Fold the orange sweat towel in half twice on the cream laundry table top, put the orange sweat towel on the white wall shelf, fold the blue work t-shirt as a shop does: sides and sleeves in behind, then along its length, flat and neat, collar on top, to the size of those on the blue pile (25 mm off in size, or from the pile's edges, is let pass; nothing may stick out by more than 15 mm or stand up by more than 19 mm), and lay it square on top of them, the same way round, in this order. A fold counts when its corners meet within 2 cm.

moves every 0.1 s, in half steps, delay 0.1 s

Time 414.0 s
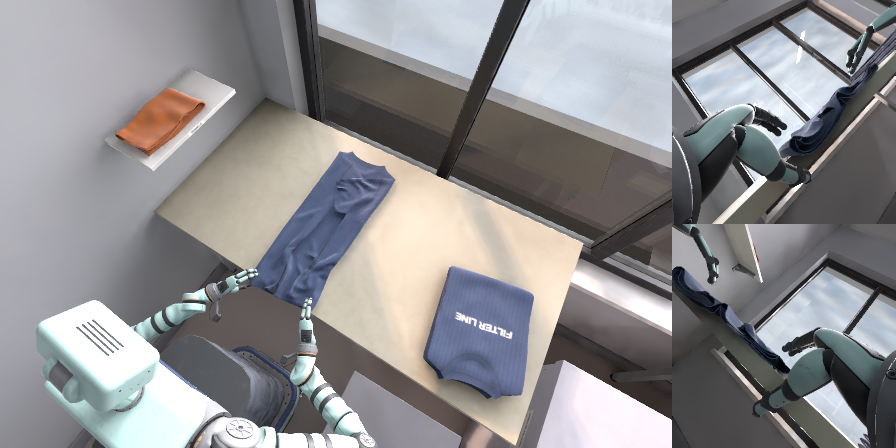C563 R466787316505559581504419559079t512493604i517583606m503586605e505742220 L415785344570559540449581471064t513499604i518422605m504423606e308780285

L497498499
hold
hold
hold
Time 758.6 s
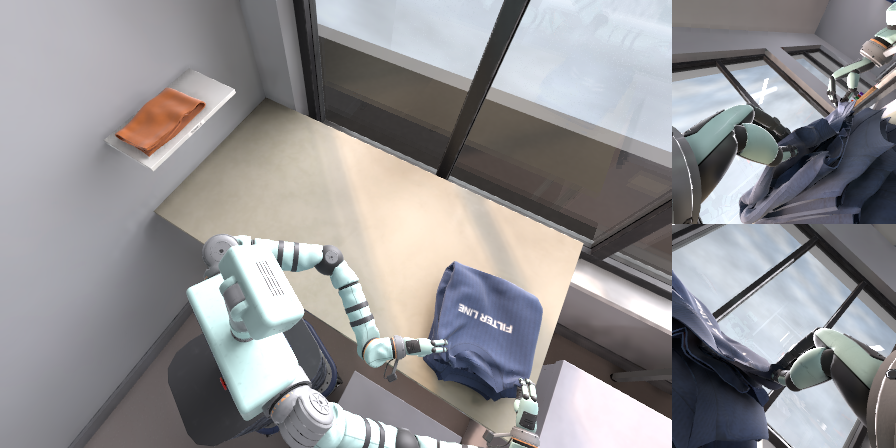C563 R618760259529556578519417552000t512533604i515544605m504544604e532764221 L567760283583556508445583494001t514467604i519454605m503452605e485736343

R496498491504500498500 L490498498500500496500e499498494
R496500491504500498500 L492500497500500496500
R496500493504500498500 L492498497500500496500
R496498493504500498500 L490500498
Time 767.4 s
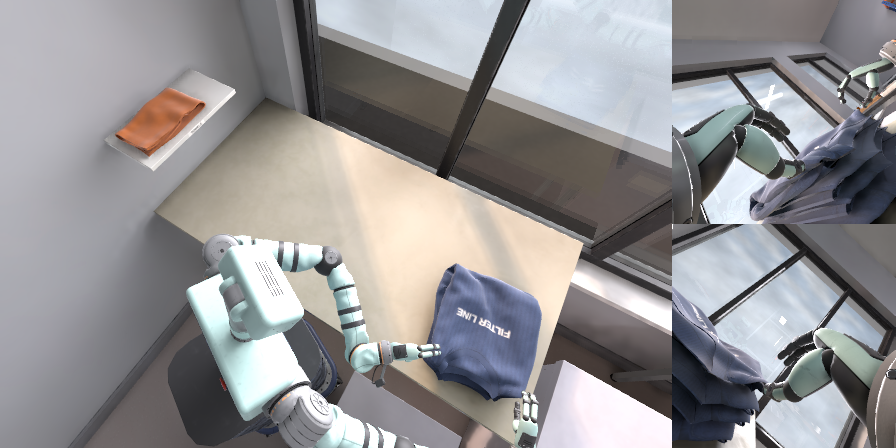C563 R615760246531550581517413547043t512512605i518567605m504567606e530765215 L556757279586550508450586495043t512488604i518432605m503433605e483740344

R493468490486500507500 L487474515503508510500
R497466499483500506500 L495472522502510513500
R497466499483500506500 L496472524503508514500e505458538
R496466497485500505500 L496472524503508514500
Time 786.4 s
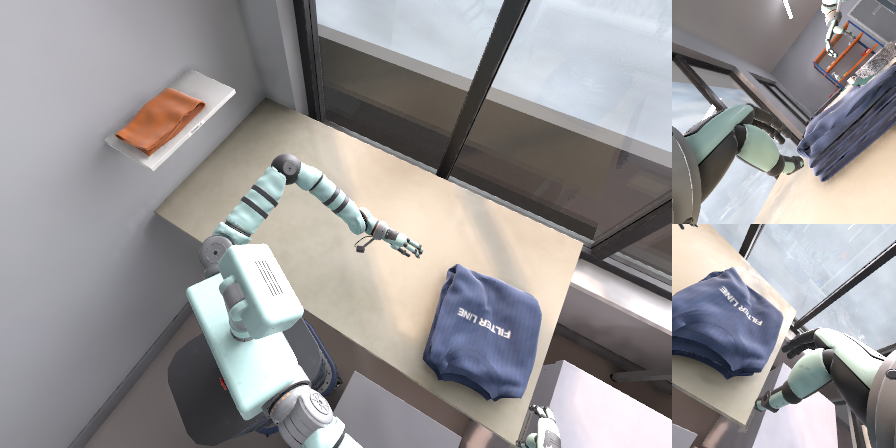C563 R602727234498600507560496580070t513498605i518581605m504580606e532723192 L553753353566567466440574531030t512482605i518439605m503439605e455700400

R506488432498508501500
R508490436498506501500
R507492438500506500500
R506492441500506500500
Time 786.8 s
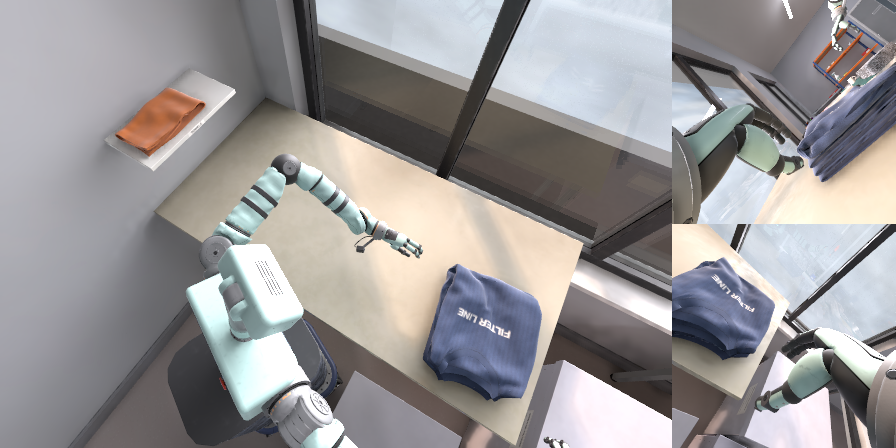C563 R604725218498600507564496577070t513498605i518581605m504580606e530720190 L553753353566567466440574531030t512482605i518439605m503439605e455700400

R504492445500506500500
R504492453500506500500
R500494473
R498496492
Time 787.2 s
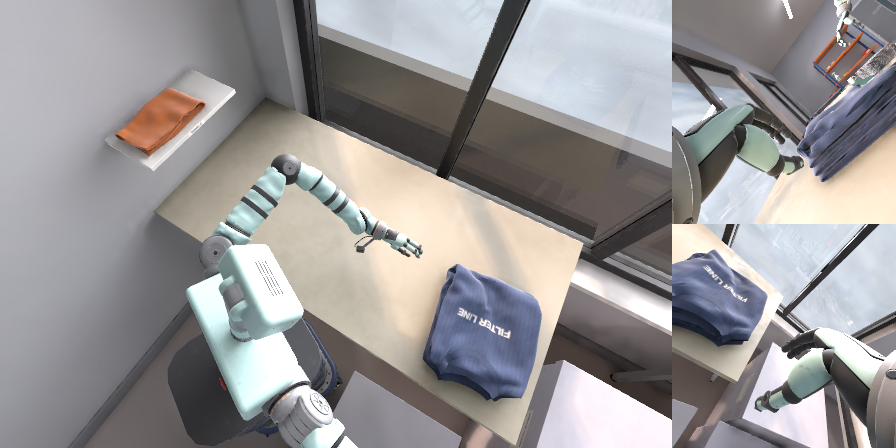C563 R606725206498600509567495574070t513498605i518581605m504580606e530717190 L553753353566567466440574531030t512482605i518439605m503439605e455700400

hold
hold
hold
hold
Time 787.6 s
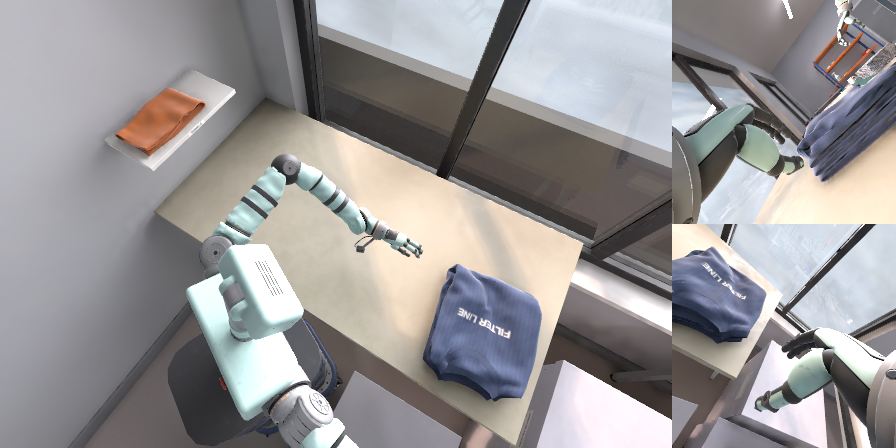C563 R607724205498600508568495574070t513498605i518581605m504580606e530716190 L553753353566567466440574531030t512482605i518439605m503439605e455700400

R494496501
R493496504
hold
hold
hold
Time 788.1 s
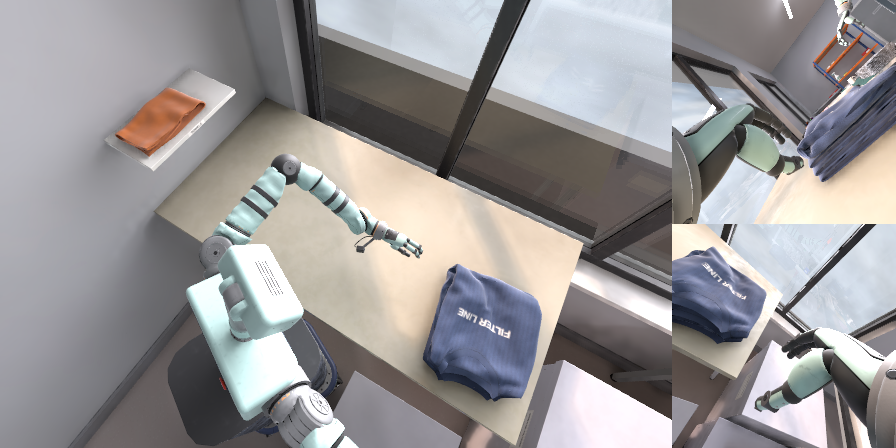C563 R606724205498600508568495574070t513498605i518581605m504580606e530716190 L553753353566567466440574531030t512482605i518439605m503439605e455700400

R496500500 L497496499
R496508500e504510504 L497494499e503504501
R496516502498500501500e504516503 Le502506504
R497524504e503520501 L496494502e500510509
R499530503e504528498 Le499514512
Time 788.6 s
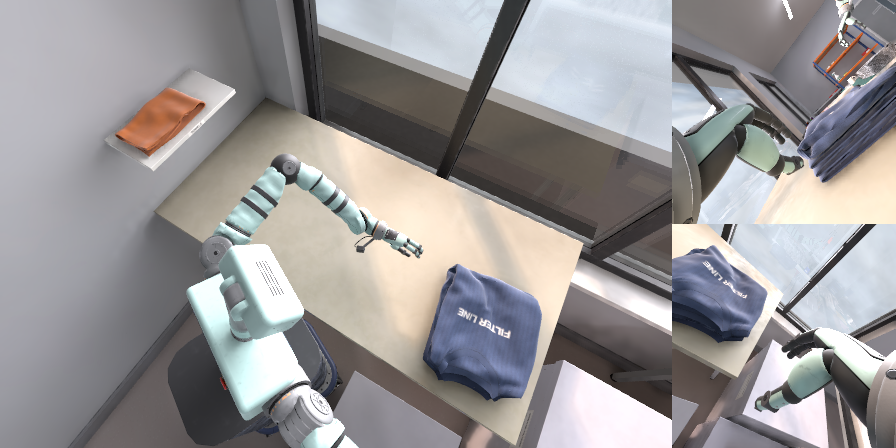C563 R606727205498600508568496574070t513498605i518581605m504580606e530718190 L553753353566567466440574531030t512482605i518439605m503439605e455700400

R498530501e504534498 Le497516513
R496530500e504536498 Le497518513
R493530499e504538498 L496492497e498516510
R491530500e504540500 Le500518509
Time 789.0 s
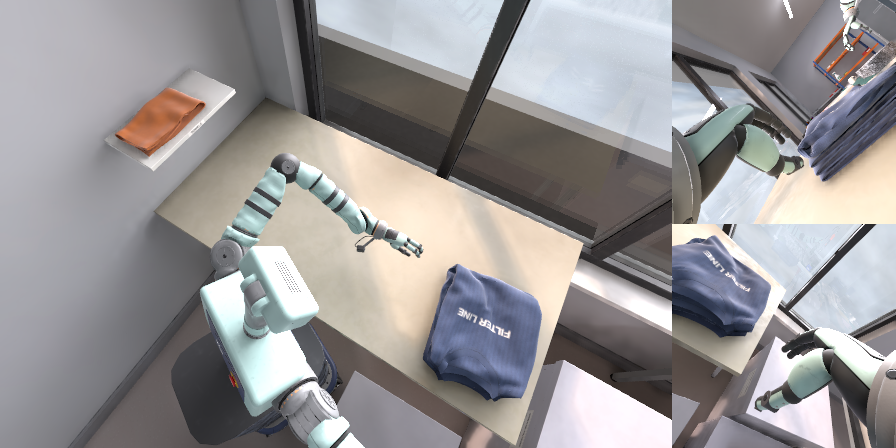C563 R607735205498600507568496574070t513498605i518581605m504580606e530725189 L553753353566568466440574531030t512482605i518439605m503439605e454703403

R494526501e505536502 Le499518507
R494522501e506532504 L496500500e500520509
R494512501e504522503 L498498501e503514505
R490502498e502512499 L497498499e504512500
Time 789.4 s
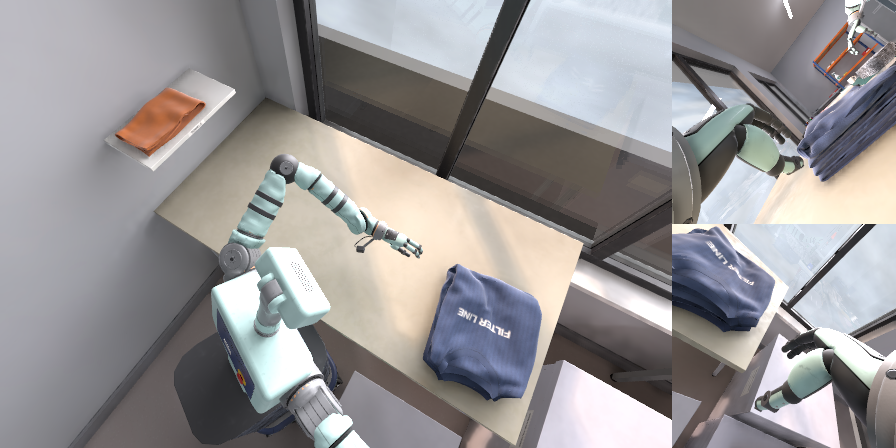C563 R607742205498600508568496574070t513498605i518581605m504580606e531734189 L553753353566568466440574531030t512482605i518439605m503439605e453706405

R490498498502500499500e500504500 L495498498e505510502
Le504506500
hold
hold
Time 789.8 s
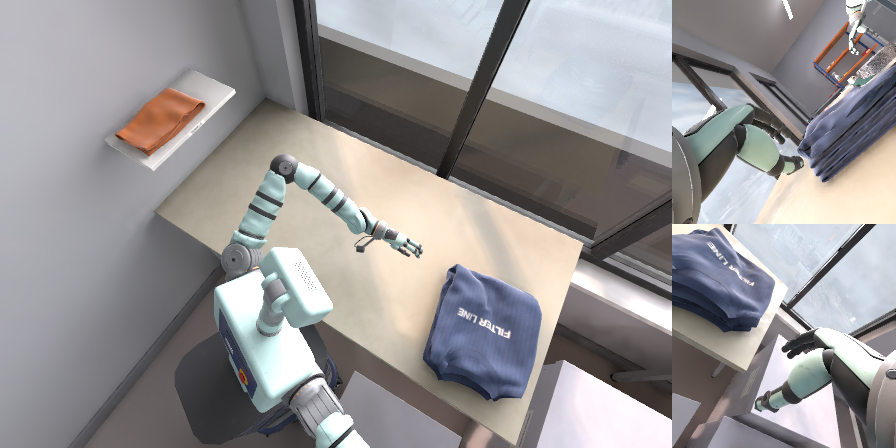C563 R606742205498600508568495574070t513498605i518581605m504580606e530736188 L553753353566567466440574531030t512482605i518439605m503439605e453707405

hold
L497498499
L497498495 B501500502
L496498488500502500500 B503500504
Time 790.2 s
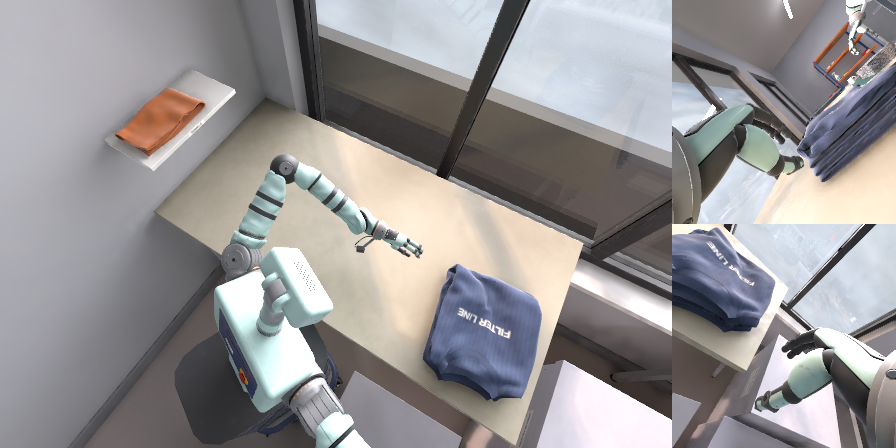C563 R606742205498600508568495574070t513498605i518581605m504580606e530736188 L553753353566567466440574531030t512482605i518439605m503439605e453707405

L498500483500504500500 B504500507
R496498502 L498500479499504498500 B506499509
L495496471499504498500 B508499512
L496496464500506500500 B509500514
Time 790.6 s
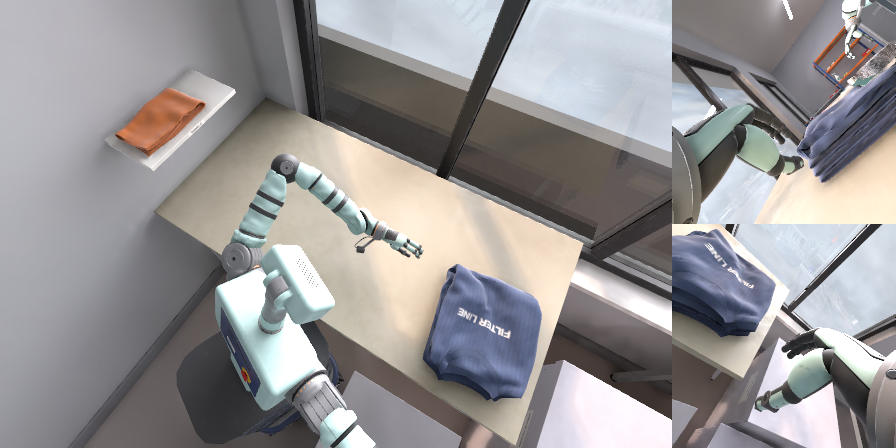C563 R610742211498600508566495575070t513498605i518581605m504580606e534736191 L553753352566567466441574531030t512482605i518439605m503439605e454707406

L496498462498508501500 B510500516
L495498458498508501500 B511499518
L496498453500508500500 B512499519
L497496450502508499500 B513500521
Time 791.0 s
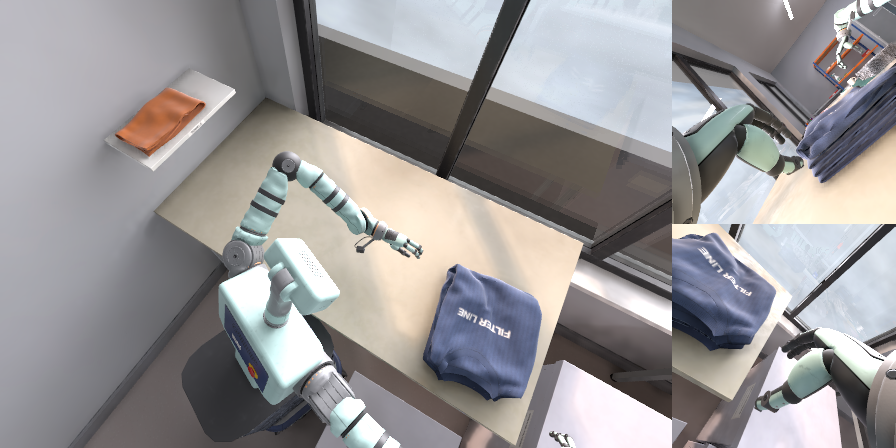C563 R617742223498600508562495578070t513498605i518581605m504580606e542736199 L553753352566567466440574531030t512482605i518439605m503439605e455706407

L495498449500508500500 B513500522
L494498447500510500500 B513499522
L495496445500510500500 B514499522
L495496445499510498500 B514499523
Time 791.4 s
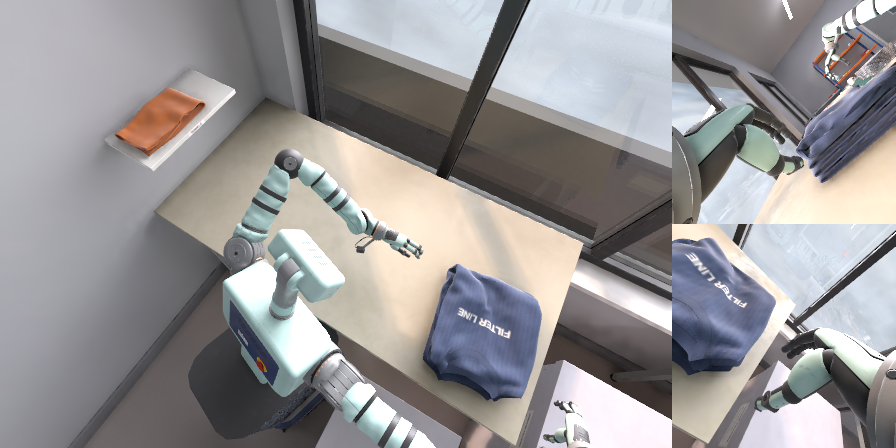C563 R626742241497600508556495583070t513498605i518581605m504580606e554736213 L553753352566567466440574531030t512482605i518439605m503439605e457704408

L496498446499508498500 B514499523
L494498447500508500500 B514500522
L495496449500510500500 B513500521
L495496453500508500500 B512499519
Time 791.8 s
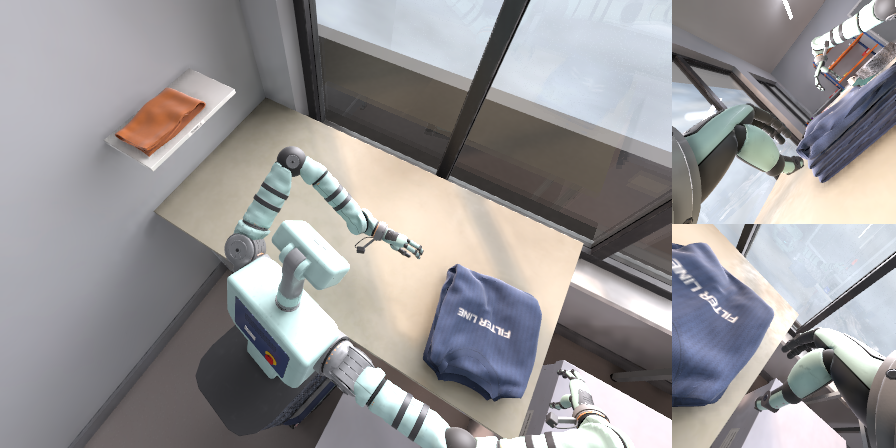C563 R633743257496600508550495586070t513498605i518581605m504580606e561736223 L553753352566567466440574531030t512482605i518439605m503439605e458702409

L494496456500506500500 B511499518
L495498458500508500500 B510500517
L496498464 B509500515
L496496473499504498500 B508499512
